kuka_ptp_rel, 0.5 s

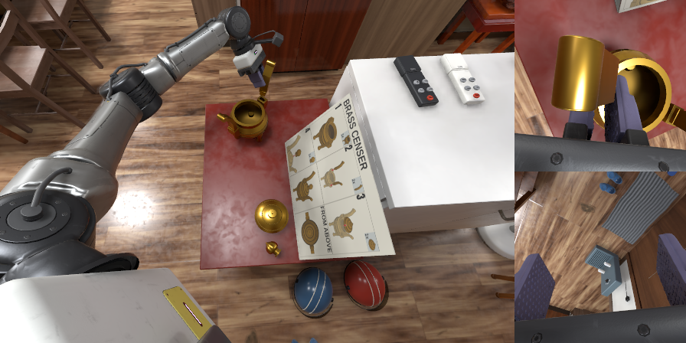R joints 23 122 -14 125 121 -83 23, 305 -457 468, 0 0 -100, 0 -100 0, 94. L joints 51 49 -41 67 92 -88 -59, 596 402 203, 6 -53 -84, -92 -35 15, 13. Torso joints 418. Base. Head 44 68. Camera 201 39 742, 27 26 -93, 69 -72 0

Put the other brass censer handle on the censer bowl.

R: PTP_REL {A1 -0.04, A2 -0.01, A3 0.04, A4 0.04, A5 0.01, A6 0.04, A7 0.06}
L: PTP_REL {A1 3.51, A2 -5.04, A3 -0.80, A4 -14.12, A5 2.48, A6 -8.11, A7 -19.60}
L: GRIP(0.2)
